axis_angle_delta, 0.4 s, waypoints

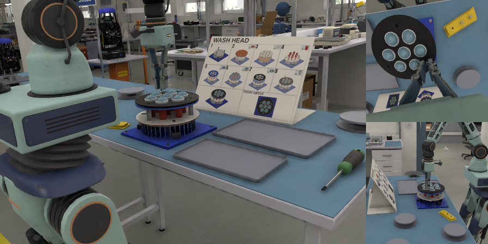R 435 133 148, 0 0 -100, -14 99 0, 9. Base. Camera -334 -738 371, 67 68 -30, 70 -71 -6

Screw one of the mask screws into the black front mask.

position: 0.0 0.0 -1.0; rotation: 0.09 0.01 1.00 0.3; gripper: 0.0
